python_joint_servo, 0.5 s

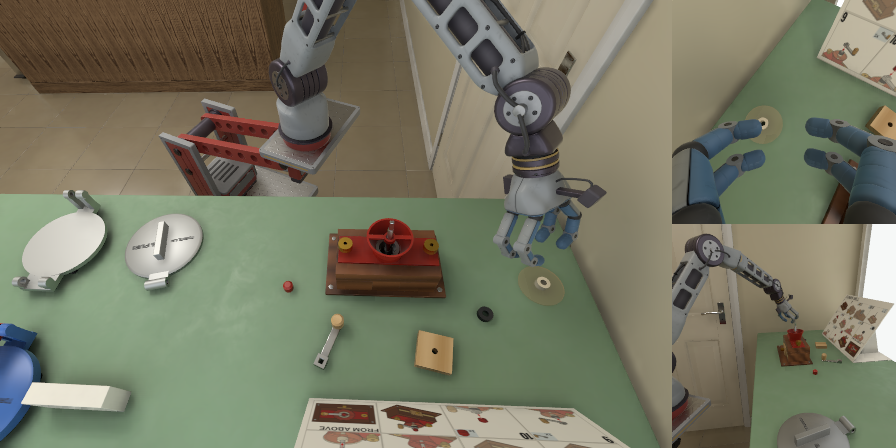R joints 23 30 88 -13 30 109, 977 -310 117, 45 -31 -84, -54 -84 2, 42, tips 18 -29 130, 18 29 131, -18 29 130, -18 -28 130. Torso joints 300. Camera 808 -699 593, -29 50 -81, 89 45 -4
arm.servo_j([0.400, 0.522, 1.535, -0.221, 0.523, 1.898])
arm.gripper.move(0.042)
arm.move_thumb(0.018, -0.029, 0.130)
arm.move_index(0.018, 0.029, 0.131)
arm.move_middle(-0.018, 0.029, 0.130)
arm.move_ring(-0.018, -0.028, 0.130)
torso.move(0.300)

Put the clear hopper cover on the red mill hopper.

arm.servo_j([0.341, 0.666, 1.472, -0.395, 0.401, 2.134])
arm.move_middle(-0.018, 0.028, 0.130)
